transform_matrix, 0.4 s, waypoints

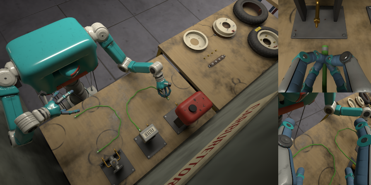R 321 -93 308, -24 79 -56, 97 23 -8, 126, tips 0 -73 123, 72 0 123, 0 72 123, -72 0 123. L 555 454 94, 73 -1 -68, 47 -71 53, 2, tips 0 4 117, 6 0 117, 0 -11 121, -12 0 121. Base. Camera 756 -68 1164, -28 32 -90, 61 79 9
right matrix: -0.065 0.969 -0.237 0.321 0.563 0.231 0.793 -0.093 0.824 -0.082 -0.561 0.308; gripper: 0.126; thumb: 0.000 -0.073 0.123; index: 0.072 0.000 0.123; middle: 0.000 0.072 0.123; ring: -0.072 0.000 0.123
left matrix: 0.486 0.473 0.735 0.555 0.708 -0.706 -0.014 0.454 0.512 0.527 -0.678 0.094; gripper: 0.002; thumb: 0.000 0.004 0.117; index: 0.006 0.000 0.117; middle: 0.000 -0.011 0.121; ring: -0.012 0.000 0.121
base: 0.000 0.000 0.000

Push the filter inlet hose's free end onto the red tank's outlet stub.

right matrix: -0.065 0.970 -0.236 0.321 0.563 0.231 0.793 -0.093 0.824 -0.081 -0.561 0.308
left matrix: 0.455 0.504 0.734 0.574 0.729 -0.684 0.018 0.470 0.511 0.527 -0.679 0.101; gripper: 0.000; thumb: 0.000 -0.014 0.102; index: -0.025 0.000 0.089; middle: 0.000 0.025 0.085; ring: 0.026 0.000 0.085
